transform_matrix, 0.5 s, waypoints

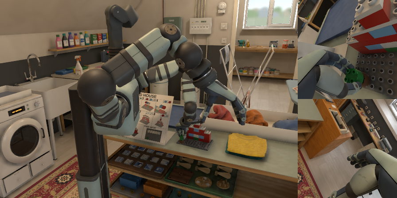R 435 -357 441, 0 0 -100, 100 0 0, 81, tips 13 -10 103, 18 89 104, 3 90 105, -11 90 102. L 346 290 48, 0 1 -100, 46 -89 -1, 25, tips 13 -20 104, 21 -57 105, 5 -57 105, -8 -36 47. Base. Camera 311 -975 701, -12 94 -31, 99 12 -2
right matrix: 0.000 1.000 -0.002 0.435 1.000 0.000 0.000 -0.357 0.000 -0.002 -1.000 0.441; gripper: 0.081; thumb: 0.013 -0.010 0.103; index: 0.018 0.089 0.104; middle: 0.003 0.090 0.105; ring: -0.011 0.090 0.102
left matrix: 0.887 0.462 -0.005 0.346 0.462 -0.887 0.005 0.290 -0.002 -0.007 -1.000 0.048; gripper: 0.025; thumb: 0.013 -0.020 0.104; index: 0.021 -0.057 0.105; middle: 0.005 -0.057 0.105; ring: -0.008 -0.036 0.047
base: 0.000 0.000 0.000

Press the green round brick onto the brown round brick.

right matrix: -0.001 1.000 -0.002 0.435 1.000 0.001 -0.001 -0.357 -0.001 -0.002 -1.000 0.441
left matrix: 0.889 0.458 0.002 0.347 0.458 -0.889 -0.005 0.289 0.000 0.006 -1.000 0.036; gripper: 0.010; thumb: 0.016 -0.049 0.094; index: 0.018 -0.042 0.100; middle: 0.005 -0.045 0.100; ring: -0.008 -0.035 0.047
